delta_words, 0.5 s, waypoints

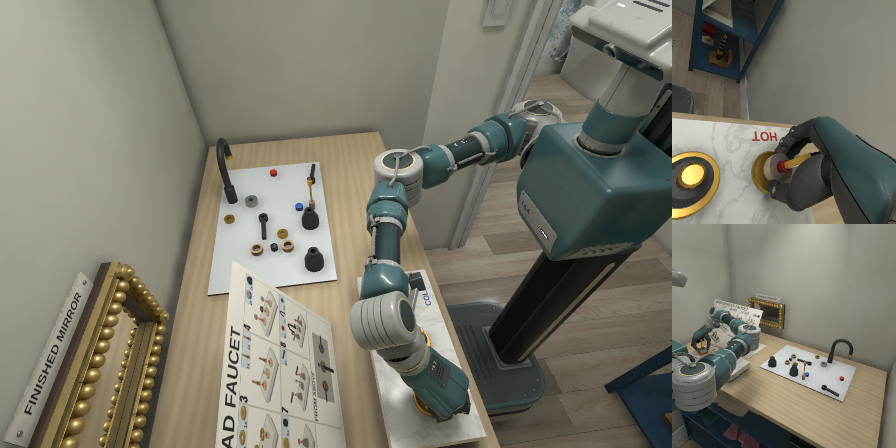R 153 634 184, -1 100 -1, 89 1 -45, 29, tips 15 24 124, 24 69 125, 6 69 125, -10 40 61, -21 39 55. Base. Camera 717, -2 74 68, 100 2 0

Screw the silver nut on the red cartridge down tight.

R down 1 away 3 tipnear 1 cw 52 tipright 1 close 16t503520495i498489498m499490497r500501496l500501497 B500500500
